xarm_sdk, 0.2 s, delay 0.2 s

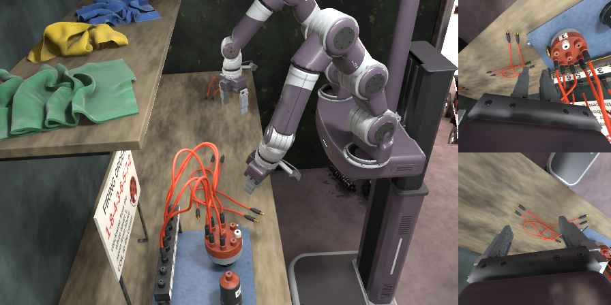R 435 -190 1105, 0 0 -100, -65 76 0, 94. L 396 232 1071, 31 -25 -92, 64 77 0, 24. Base. Camera 433 1115 1831, 2 -81 -58, -100 2 -6
right.set_servo_cartesian([435.2, -189.9, 1104.6, 180.0, -0.1, -139.7])
right.set_gripper_position(850)
left.set_servo_cartesian([396.2, 231.8, 1070.6, 179.7, 23.4, 140.0])
left.set_gripper_position(219)
base.move(0.0, 0.0, 0.0)

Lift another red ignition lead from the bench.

right.set_servo_cartesian([434.5, -190.3, 1104.9, 180.0, -0.1, -139.7])
left.set_servo_cartesian([395.5, 231.4, 1070.9, 179.7, 23.4, 140.0])
base.move(0.5, -125.0, 0.1)
